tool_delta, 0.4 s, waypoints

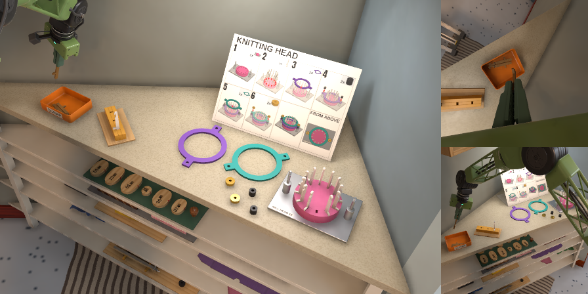R -473 817 1183, -32 93 17, -67 -36 65, 4. Camera 1004, 4 70 72, 100 -5 0

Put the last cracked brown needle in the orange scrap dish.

R493496576480502506496
